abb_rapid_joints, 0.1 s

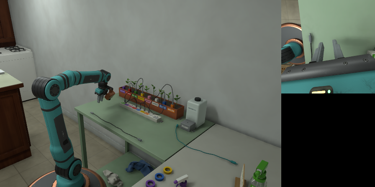R joints -27 -12 115 15 76 90, 453 263 92, -9 23 -97, 92 39 0, 27. Base. Camera -296 -1232 816, 57 73 -37, 79 -61 1
MoveAbsJ [-27.1,-12.3,115.4,14.7,76.0,90.5], vmax, fine, tool0;
g_MoveTo 26.9;
Set_base [0.0,0.0,0.0];

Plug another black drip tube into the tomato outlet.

MoveAbsJ [-23.9,-18.3,123.0,25.7,72.5,93.1], vmax, fine, tool0;
